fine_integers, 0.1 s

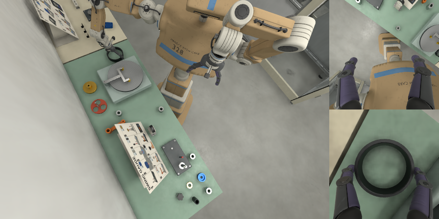R 50 -590 24, -27 3 -96, 10 100 0, 126, tips 0 -76 145, 0 78 145. L 261 111 532, 0 0 -100, 0 -100 0, 126, tips 0 75 146, 0 -74 147. Base. Camera 685 36 1144, -31 -4 -95, -40 91 10
4965,-59017,2406,-1365,-28608,-176,12610,0,-7648,14484,0,7755,14456,26107,11125,53178,-31408,-6,31,12610,0,7455,14602,0,-7401,14657,0,0,0

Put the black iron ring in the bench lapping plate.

4976,-59090,2388,-1362,-28605,-167,12610,0,-7026,14746,0,6918,14805,26130,11079,53168,-31409,-7,20,12610,0,7455,14602,0,-7401,14657,19,-2,2
